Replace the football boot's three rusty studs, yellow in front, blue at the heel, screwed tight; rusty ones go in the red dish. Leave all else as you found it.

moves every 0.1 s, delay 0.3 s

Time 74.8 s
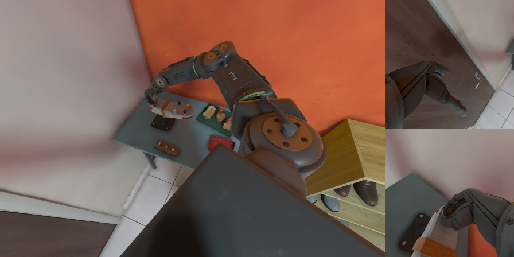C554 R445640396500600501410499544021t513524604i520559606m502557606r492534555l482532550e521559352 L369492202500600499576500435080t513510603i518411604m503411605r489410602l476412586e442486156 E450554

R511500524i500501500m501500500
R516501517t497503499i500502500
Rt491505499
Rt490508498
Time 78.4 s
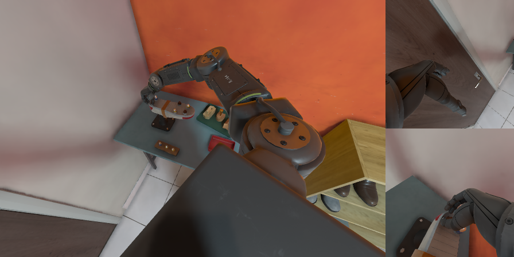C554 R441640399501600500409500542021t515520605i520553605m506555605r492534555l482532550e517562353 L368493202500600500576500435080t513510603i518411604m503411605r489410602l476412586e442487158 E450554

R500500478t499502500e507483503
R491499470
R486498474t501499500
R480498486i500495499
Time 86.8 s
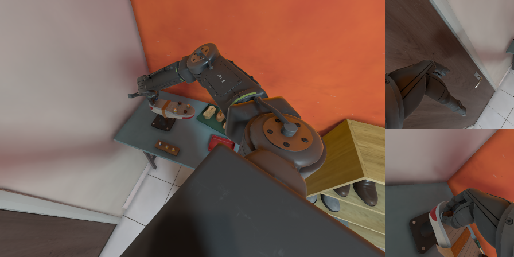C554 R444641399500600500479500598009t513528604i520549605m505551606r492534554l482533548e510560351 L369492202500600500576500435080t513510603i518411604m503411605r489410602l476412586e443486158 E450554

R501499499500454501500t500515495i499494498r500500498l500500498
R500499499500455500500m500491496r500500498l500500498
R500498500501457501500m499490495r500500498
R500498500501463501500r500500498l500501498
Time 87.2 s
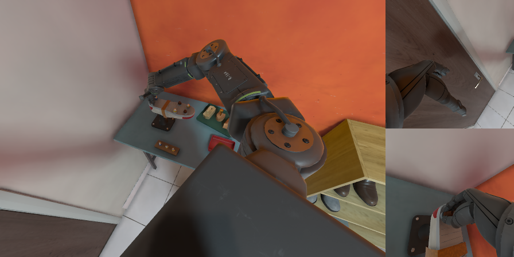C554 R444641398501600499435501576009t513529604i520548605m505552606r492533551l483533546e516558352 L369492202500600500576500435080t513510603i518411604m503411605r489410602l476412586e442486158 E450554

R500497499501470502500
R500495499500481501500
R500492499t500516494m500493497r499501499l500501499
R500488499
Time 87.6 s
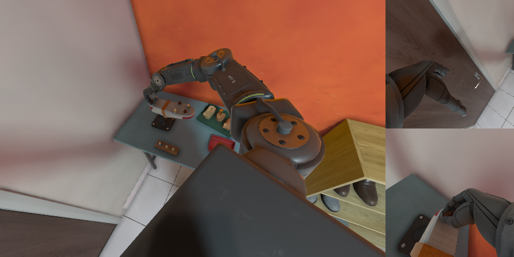C554 R444640399501600500408501539008t513528605i520547605m505550605r492533549l482533544e520563352 L369492203500600500576500435080t513510603i518411604m503411605r489410602l476412586e442486158 E450554

R501483499500499500500
R501479499
R501478498t500514495m500491496r500501499l500501500
R501483499
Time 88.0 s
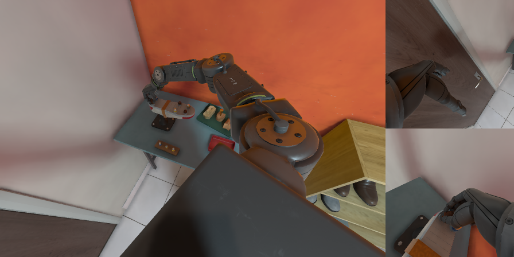C554 R444638398500600500404500528008t513529604i520548605m505551605r492534548l482534543e520566351 L369492203500600500576500435080t513510603i518411604m503411605r489410602l476412586e442486158 E450554

R501490499
hold
hold
hold
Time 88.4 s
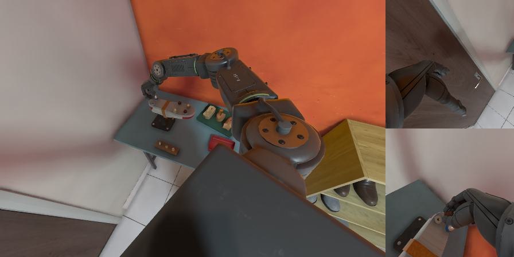C554 R443632399500600500404500528008t513529604i520548605m505551605r492535547l482535543e522563353 L369492202500600500576500435080t513510603i518411604m503411605r489410602l476412586e442486158 E450554

hold
R505498492502500500500
R511498483504500499500e518486503
R521497470506500498500t499513495i499496498m500492496r500501500e531476504
R529498458508499497500
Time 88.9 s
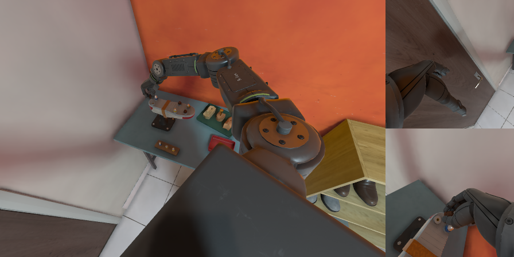C554 R444631398500600500404500527008t513529604i520548605m505551605r492535547l482535543e523562353 L369492202500600500576500435080t513510603i518411604m503411605r489410602l476412586e442486158 E450554

R538500448510499497500
R543502443511499497500t499512496m499492497
R548506444511499497500t500512496i499497499
R551509449512499497500
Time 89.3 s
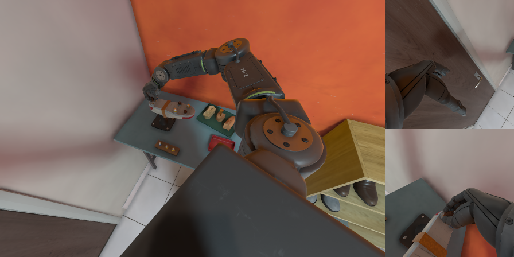C554 R449631391502600506404500528008t512529604i520548604m506551605r492536547l482535543e531556354 L369492202500600500576500435080t513510603i518411604m503411605r489410602l476412586e442486157 E450554

R554515456513499497500
R557519462514499497500
R559524468515500496500
R561528474515500496500
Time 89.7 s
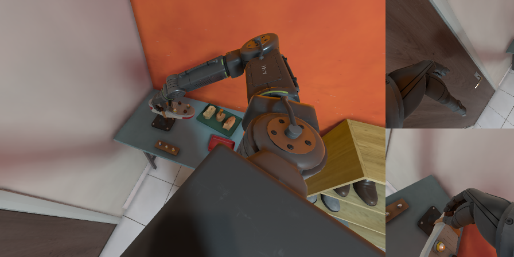C554 R463633375506598519404500526008t512529604i520548604m505552605r492536547l482535543e549554352 L369492203500600500576500435080t513510603i518411604m503411605r489410602l476412586e442486158 E450554

R561531481515499496500
R561534487514499496500
R560536492514499496500
R560538494513499496500
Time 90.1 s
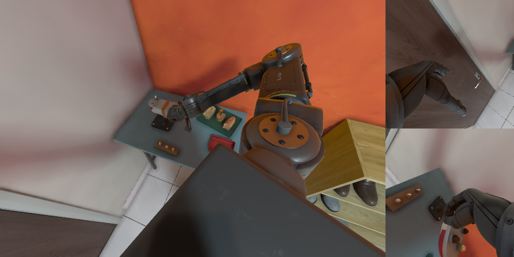C554 R482640364509593535403500526008t512529604i520548604m505552605r492536547l482535543e563558346 L368492203500600500576500435080t513510603i518411604m503411605r489410602l476412586e442486158 E450554

R560539496513499497500
R560539496512499497500
R560539496512499497500
R559538496512499497500
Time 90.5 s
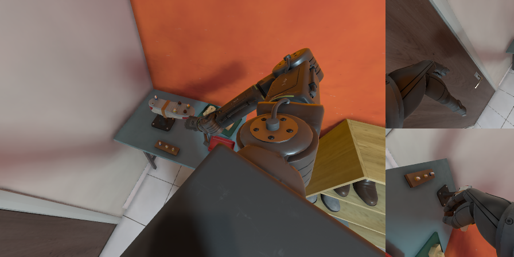C554 R501651361513586549403500525008t512529604i520548604m505552605r492536547l482535543e570559342 L368492203500600500576500435080t513510603i518411604m503411605r489410602l476412586e441486158 E450554

R557536496512499497500
R552534497511499497500e495525497
R542527497509500497500
R531520498507500498500
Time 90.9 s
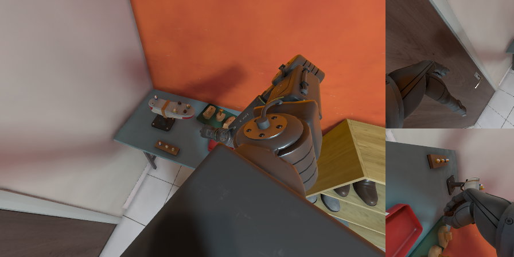C554 R521664361515578560403500525008t512529604i520548604m505552605r492536547l482535543e571563341 L368492203500600500576500435080t513510603i518411604m503411605r489410602l476412586e441486158 E450554

R518511498
R509505499502500499500i500497499m500491495
hold
hold
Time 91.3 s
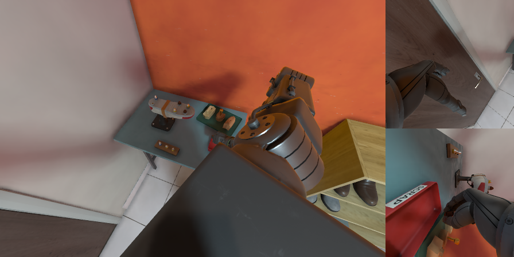C554 R536674360517571569403500524008t512529604i520548604m505552605r492536547l482535543e569570340 L368492203500600500576500435080t513510603i518411604m503411605r489410602l476412586e441486158 E450554

Rt500510497i499499500m500492497
Rt500508498m500493498
R500503500
R500509501
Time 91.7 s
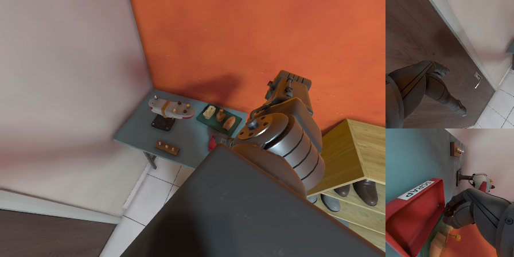C554 R538675360517569570403500524008t512529604i520548604m505551604r492536547l482535543e569572340 L368492203500600500576500435080t513510603i518411604m503411605r489410602l476412586e441486158 E450554

R499516502m499493497
R499520502
R498522502
R498521502
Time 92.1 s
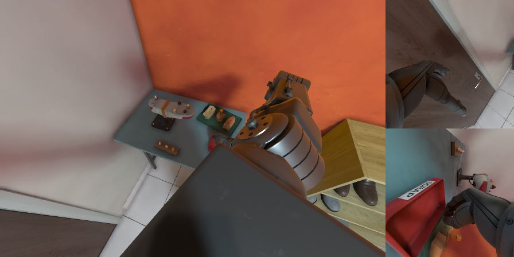C554 R538676361517569570403500524009t512528604i519548605m506552605r492536547l482535543e568572340 L368492203500600500576500435080t513510603i518411604m503411605r489410602l476412586e441486158 E450554

R499517501
hold
hold
hold
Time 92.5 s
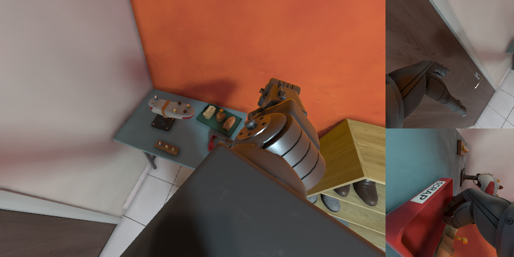C554 R538683362517569570403500524009t512528604i519548605m505551605r492536547l482535543e564579339 L368492203500600500576500435080t513510603i518411604m503411605r489410602l476412586e441486158 E450554

hold
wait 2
Rt500504499i500499500m500496499
Rt500501500i501500500m500499500
Rt500499500i500501500m500501500
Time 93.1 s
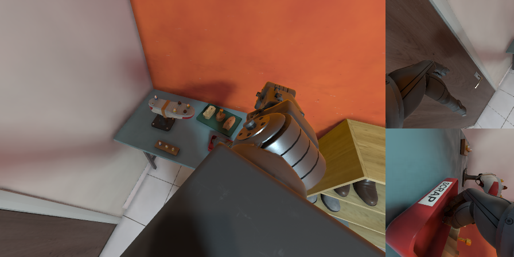C554 R537685362517569570403500524009t512528604i519548605m505551605r492536547l482535543e563581339 L368492203500600500576500435080t513510603i518411604m503411605r489410602l476412586e441486158 E450554

Rt500498500i500502500m500502500
Rt500498500i500503500m500502500
Rt500497500i500504500m500503500
Rt500495500i500508500m500505500r500500501l500498502
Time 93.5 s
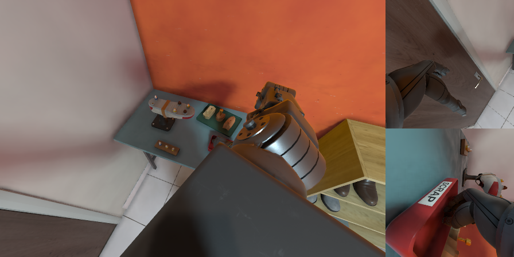C554 R537685362517569570403500524011t512527605i520549605m505553606r492536547l482535543e563581339 L368492203500600500576500435080t513510603i518411604m503411605r489410602l476412586e441486158 E450554

Rt501496500i500509501m500503500r500498505l500499502
Rr500499504l500498505
Ri500503501l500499503
R500496500t500498500i501502500m500502500r500500502
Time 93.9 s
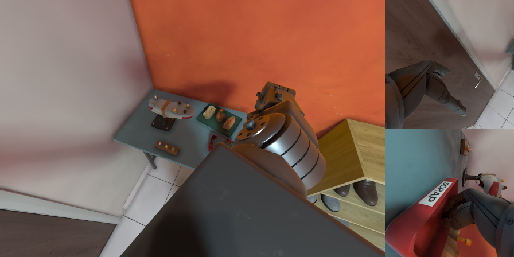C554 R537685362517569570403500524022t512522605i519556605m505557606r492535549l482534544e563581339 L368492203500600500576500435080t513510603i518411604m503411605r489410602l476412586e441486158 E450554

R500489500t500498500i501502500l501500501
R499478500r500500502l501500501
R498467500i500500499
R490463499498502501500i500499500r500500502l500500501
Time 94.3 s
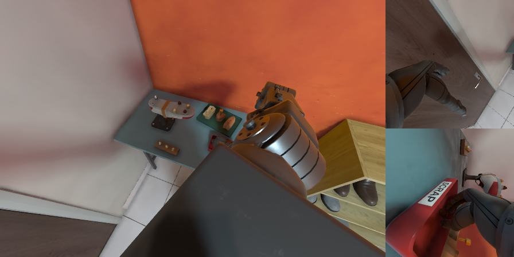C554 R537685362517569570403500524025t512521605i520559606m505558606r492534552l481533547e563581339 L368492203500600500576500435080t513510603i518411604m503411605r489410602l476412586e441486158 E450554

R477466499495505504500l500500501
R462471499491508506500l500500502
R450475498488510508500r500500501
R444477499487510508500r500499501
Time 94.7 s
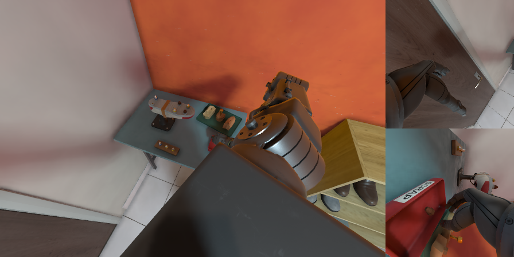C554 R536675362518570569403500525027t512520605i520559605m505559606r492534554l482533548e568573340 L368492203500600500576500435080t513510603i518411604m503411605r489410602l476412586e441486158 E450554

R443478498487510509500
R451481499489509508500
R463485498491507506500
R476490499494505504500
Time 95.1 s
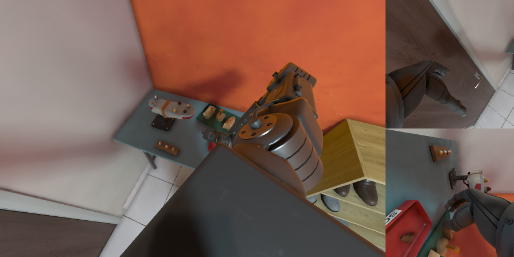C554 R520667361519580557407496536027t512520605i520559606m505559606r492534555l482533550e569567341 L368492203500600500576500435080t513510603i518411604m503411605r489410602l476412586e441486158 E450554

R488495498
hold
hold
hold
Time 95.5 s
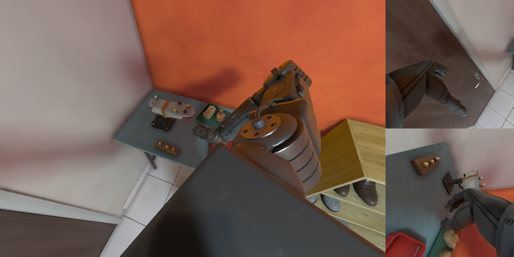C554 R508663361518586547410495544027t512520605i520559606m505559606r492533556l482533550e567567342 L368492203500600500576500435080t513510603i518411604m503411605r489410602l476412586e442486158 E450554

hold
R497499500
R487499501501498501500
R473498503502497502500
R456497503503496503500
R440496502503496505500e475525504
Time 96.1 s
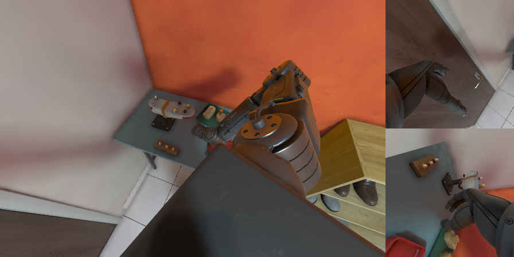C554 R507663360517587547410494544027t512520605i520559606m505559606r492533556l482533550e567567342 L368492203500600500576500435080t513510603i518411604m503411605r489410602l476412586e441486158 E450554

R426493500502496506500e471532502
R417491497501497508500e468541497
R413488494499499509500e466547492
R414486492497502510500e465552485
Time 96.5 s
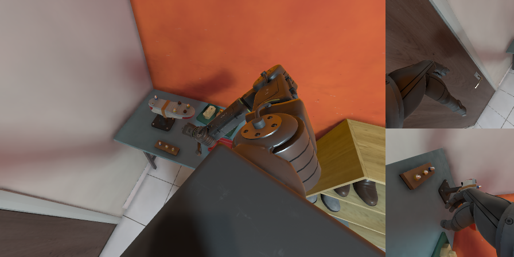C554 R492662362512586550409490540027t512520605i520559606m505559606r492533556l482533550e561571344 L368492203500600500576500435080t513510603i518411604m503411605r489410602l476412586e442486158 E450554

R420485491494505511500e466554478
R431487493490509510500e468555470
R446491495486512509500e472555463
R463498499483514508500e476552457
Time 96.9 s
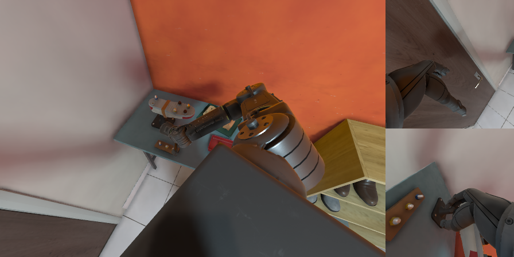C554 R464659360504587549410482540027t512520605i520559606m505559606r492533556l482533550e550585342 L368492203500600500576500435080t513510603i518411604m503411605r489410602l476412586e442486158 E450554

R480506502481515507500e481548454
R495514504480516505500e486543452
R507521503480515504500e489537453
R515525502480514503500e492530455
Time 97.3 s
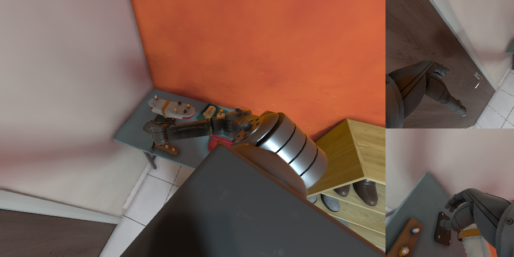C554 R446656358501594534418481554027t512520605i520559606m505559606r492533556l482533550e541603332 L368492203500600500576500435080t513510603i518411604m503411605r489410602l476412586e442486158 E450554

R519526500483512502500e495523461
R520523498486510501500e496517468
R516518498490508500500e498512477
R511510498e498507486
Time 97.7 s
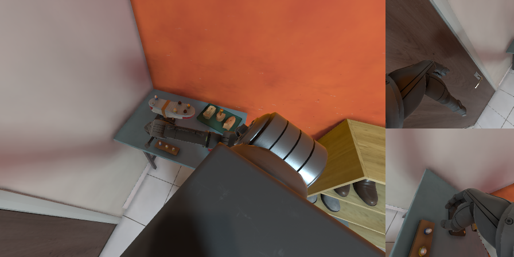C554 R447663359500599511429492570027t512520605i520559606m505559606r492533556l482533550e536615317 L368492203500600500576500435080t513510603i518411604m503411605r489410602l476412586e442486158 E450554

hold
hold
R501500500500500500500
hold
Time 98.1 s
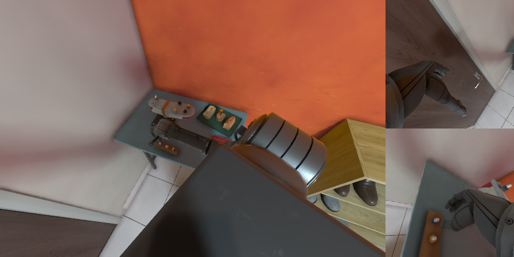C554 R452668358500600500435500576027t512520605i520559606m505559606r492533556l482533550e535620309 L368492203500600500576500435080t513510603i518411604m503411605r489410602l476412586e442486158 E450554

hold
R500506500
R500514501
R500521501
R500524501
R500524500
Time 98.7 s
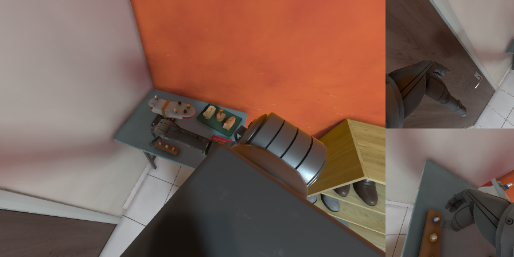C554 R452669358500600500435500576027t512520605i520559606m505559606r492533556l482533550e535620308 L368492203500600500576500435080t513510603i518411604m503411605r489410602l476412586e442486158 E450554

R500522499
R501520499
R501517500
R501511500
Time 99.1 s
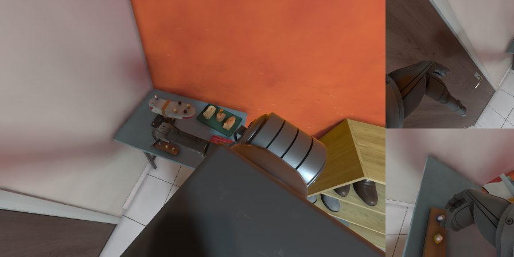C554 R452676358500600500435500576027t512520605i520559606m505559606r492533556l482533550e533621307 L368492203500600500576500435080t513510603i518411604m503411605r489410602l476412586e442486158 E450554

hold
hold
Rt500503500i500496500m500496500
Rt500506500i500494500m500494500
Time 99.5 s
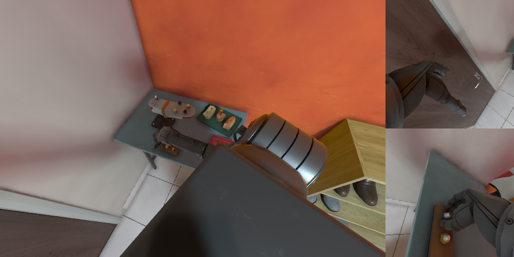C554 R452682358500600500435500576027t512520605i520559606m505559606r492533556l482533550e532621306 L368492203500600500576500435080t513510603i518411604m503411605r489410602l476412586e442486158 E450554

Ri500494500
Rt500505500i500494500m500494500
Rt500500499i500494500m500494500
Rt500499500i500494500m500494500
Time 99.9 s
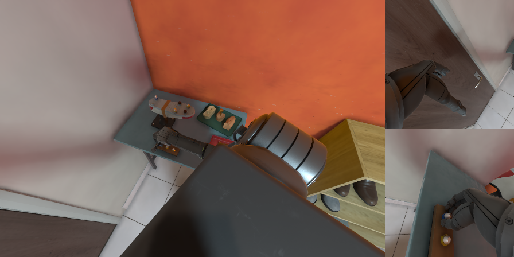C554 R452683358500600500435500576020t512523605i520555606m505556606r492533556l482533550e531621306 L368492203500600500576500435080t513510603i518411604m503411605r489410602l476412586e442486158 E450554

Ri500493500m500494500
Ri499493499m500500499
Rt500504499i499498499m500498499
Rt501509498i499498498m500497498r500500499l500500499
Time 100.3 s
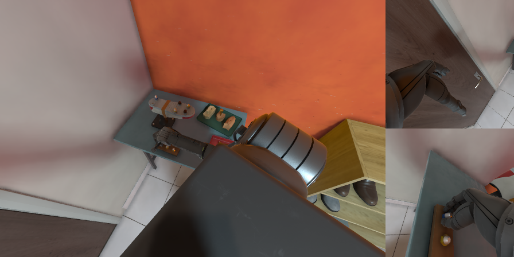C554 R452683358500600500435500576013t512523605i520549606m505549606r492533556l482533550e531621306 L368492203500600500576500435080t513510603i518411604m503411605r489410602l476412586e442486158 E450554

Rt501513496i499497498m500494497r500500497l500500498
Rt501509498i499497499m500495498l501500498
Rl501500498
Ri499496499m499494498r500500498l501500498
